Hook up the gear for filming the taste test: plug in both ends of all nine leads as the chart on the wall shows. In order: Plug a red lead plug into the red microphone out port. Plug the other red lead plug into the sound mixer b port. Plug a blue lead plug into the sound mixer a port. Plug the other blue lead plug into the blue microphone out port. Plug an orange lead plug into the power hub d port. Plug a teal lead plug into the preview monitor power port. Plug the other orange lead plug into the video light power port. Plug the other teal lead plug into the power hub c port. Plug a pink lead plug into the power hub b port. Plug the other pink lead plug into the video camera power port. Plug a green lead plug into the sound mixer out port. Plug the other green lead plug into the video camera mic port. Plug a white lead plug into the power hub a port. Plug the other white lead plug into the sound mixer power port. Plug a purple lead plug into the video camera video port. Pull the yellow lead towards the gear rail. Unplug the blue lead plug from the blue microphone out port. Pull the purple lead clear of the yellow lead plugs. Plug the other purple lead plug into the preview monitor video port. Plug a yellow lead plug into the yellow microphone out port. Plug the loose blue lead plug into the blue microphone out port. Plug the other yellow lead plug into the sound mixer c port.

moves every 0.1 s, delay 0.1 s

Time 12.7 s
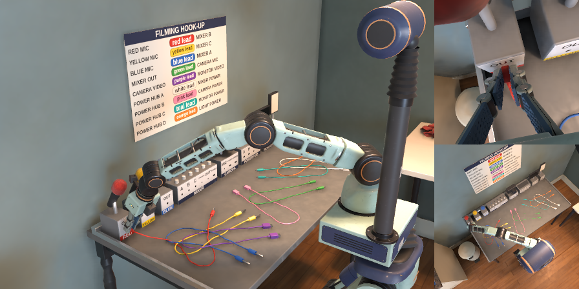C523 R419714573459586531561501579013e529620551

hold
R501499501501501500519
hold
hold
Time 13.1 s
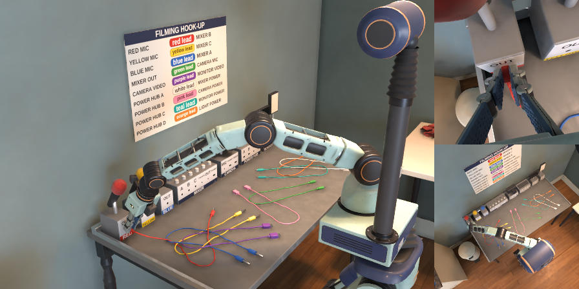C523 R419714573458585532562500579019e529620550

hold
R500499499
R503493499
R508487498499501500500
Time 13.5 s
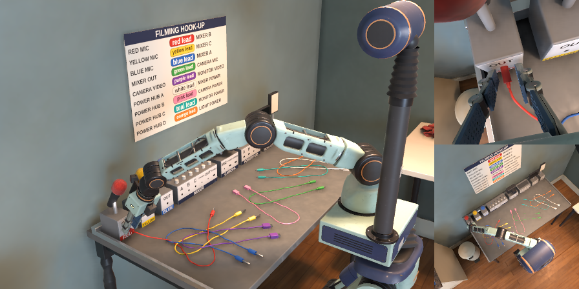C523 R420714573458585532562500579032e529619550

R522482500500506501500e513472496
R536483504501512501500e518466488
R545488511501517500500
R549496517501521500500
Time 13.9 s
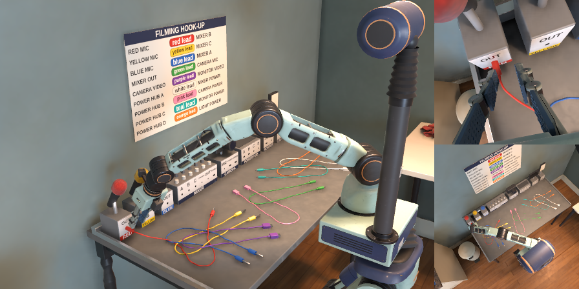C523 R431707573461584537570501571032e536606546

R549499523500524499500
R547498525500525499500
R545497528499525499500
R545498528499525499500
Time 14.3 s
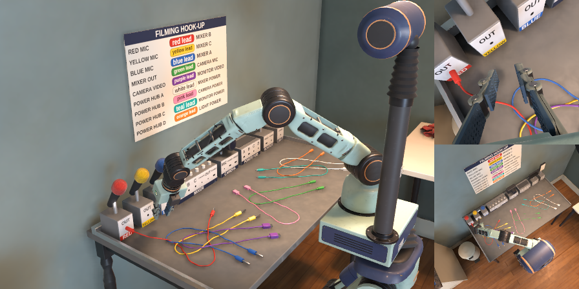C523 R452706583476585547590502543032e542599541

R545498529499525499500
R545499528499525498500
R545501529499525499500
R544504529499524499500
